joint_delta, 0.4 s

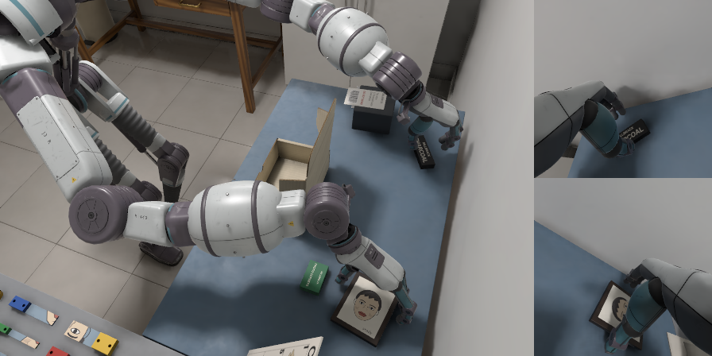R joints 83 31 -45 67 27 -69 31, 973 -327 35, -1 -12 -99, 99 -17 2, 119, tips 21 -14 152, 30 130 153, 6 130 155. L joints 99 17 -73 57 34 -74 64, 1008 125 61, 0 6 -100, -92 -40 -2, 58, tips 21 -19 153, 30 -97 155, 6 -97 155. Torso joints 433. Base. Camera 973 -712 881, -31 55 -78, 91 40 -8

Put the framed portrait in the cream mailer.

R491495498489493517503500t500500500i500500500m500500500 L501500500499500500500501t500500500i500500500m500500500 B500500500
